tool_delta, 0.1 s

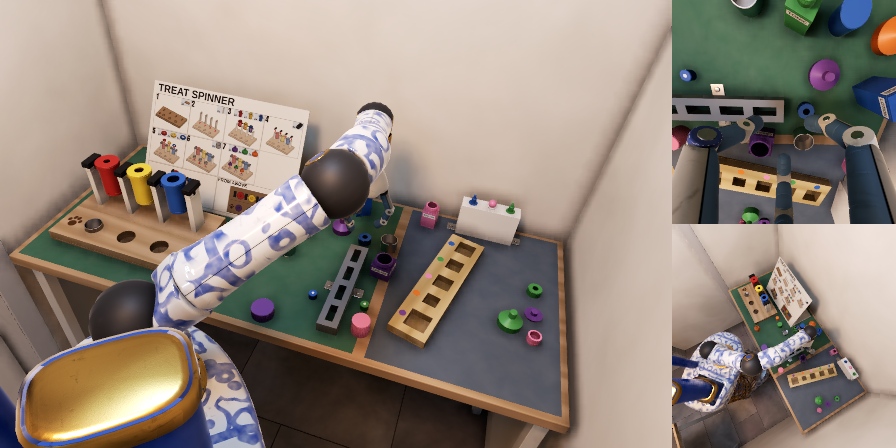R 95 728 858, -1 100 1, 73 0 69, 54, tips 0 -35 147, 30 17 147, -30 17 147. Base. Camera 838, 3 66 75, 100 -5 0

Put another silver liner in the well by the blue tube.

R475555501499500503501t500500500i500500500m500500500 B500500500
